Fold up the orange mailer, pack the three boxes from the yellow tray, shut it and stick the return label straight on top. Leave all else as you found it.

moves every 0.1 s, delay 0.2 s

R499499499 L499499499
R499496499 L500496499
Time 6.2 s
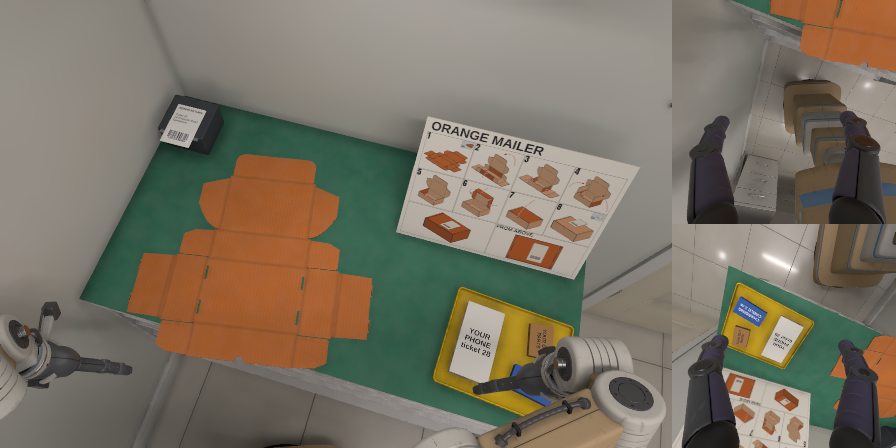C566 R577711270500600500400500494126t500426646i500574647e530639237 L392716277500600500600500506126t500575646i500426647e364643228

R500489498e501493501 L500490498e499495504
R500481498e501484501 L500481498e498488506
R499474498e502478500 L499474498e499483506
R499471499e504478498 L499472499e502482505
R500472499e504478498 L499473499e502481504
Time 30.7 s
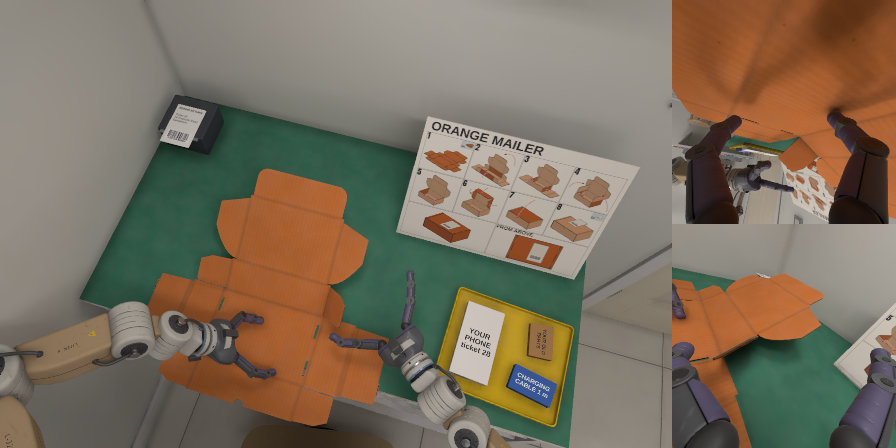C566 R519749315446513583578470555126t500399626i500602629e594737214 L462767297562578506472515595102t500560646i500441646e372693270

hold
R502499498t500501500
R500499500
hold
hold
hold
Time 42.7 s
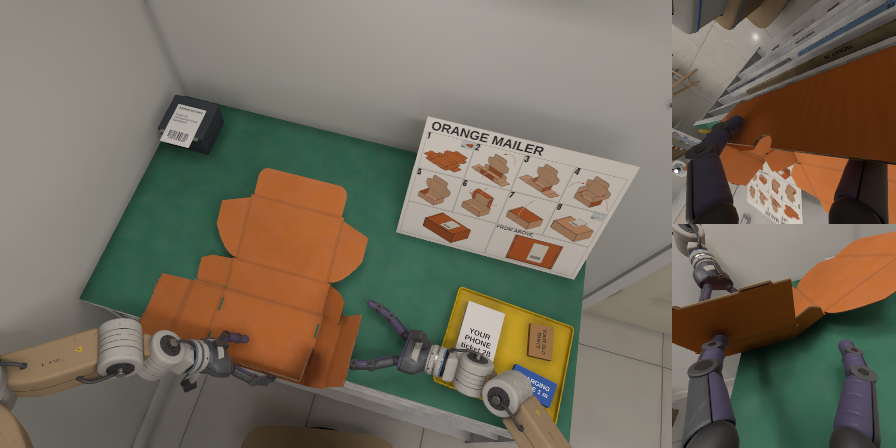C566 R511760305407518532537530588126t500425646i500574647e596727231 L459764290559580510443532575096t500557646i500444646e368690267

R470506517498482502500
R472501512502484501500
R476496505504488500500
R482489494506493499500
R487483486506498498500
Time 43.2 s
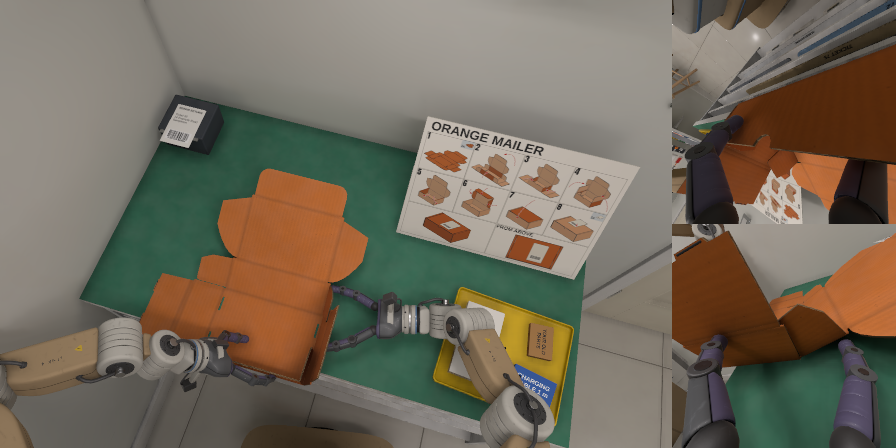C566 R498762312401513505510534593126t500425646i500574647e574718256 L459764291559580510443532575096t500556646i500443646e368690267

R493481481500500496500
R494481481493498493500i500497501
R494484485487497492500
R494488489485498492500i500494502
R493491492486503492500t500499500i500493503
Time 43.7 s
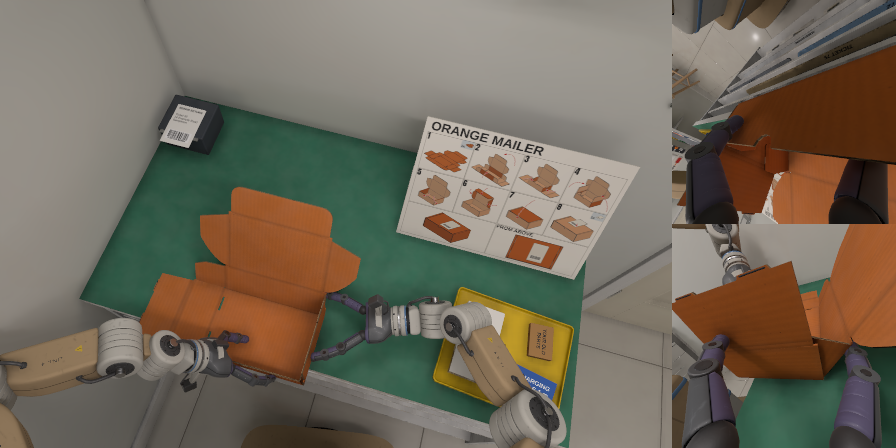C566 R492753305402522499507538592126t500426646i500579645e578717255 L459764290559580510443532575096t500557646i500444646e367690267

R492495494490508492500i500491504e510507491
R491498496495513492500t500501500i500493503e513514483
R490501497499517493500t500505502i500490504e511519479
R489503498503518492500t500508503i500485505
R490505498506516490500i500487504
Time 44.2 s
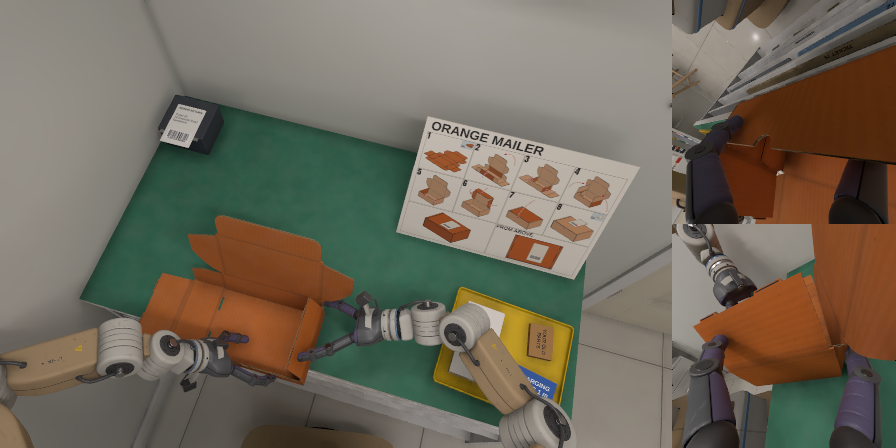C566 R489751303406534507524549584126t500426646i500578645e582719252 L459764290559580510443532575096t500557646i500443646e367690267

R490508499507512487500t500505501i500490503
R491509499508508484500t500503501i500495502
R493510498508504482500t500501500i500498501
R494510497507501482500t500499500i500499501
R495509497504499484500t500498499i500501500
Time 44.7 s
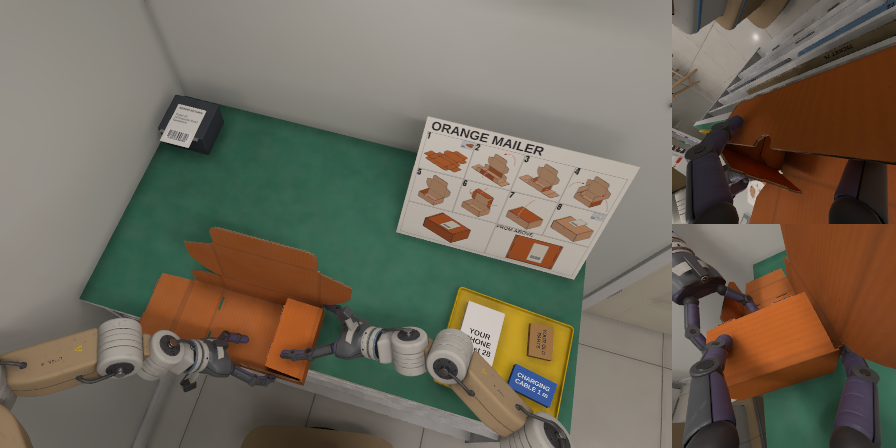C566 R485755304419550530549530582125t500430648i500572647e583724246 L459764290559580510443532575096t500557646i500443646e368690267

R496508498503498487500t500500499i500498501
Rt500500499i500498501
hold
hold
Ri500499501 L499505497494501497500
